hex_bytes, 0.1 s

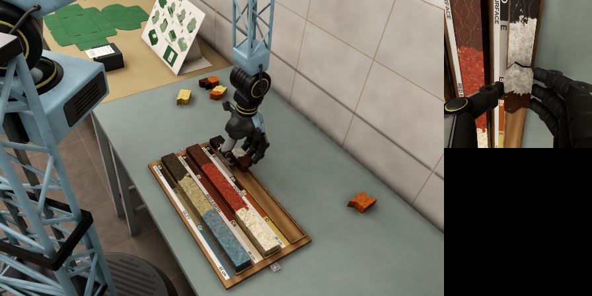R 93 805 820, -1 100 1, 84 0 55, 39, tips 0 -33 175, 30 30 178, 0 30 178, -30 30 178. Base. Camera 889, 3 69 73, 100 -4 0

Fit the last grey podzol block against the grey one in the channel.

7F77FF807800800800D73800800800800800800800800800800800800800800800
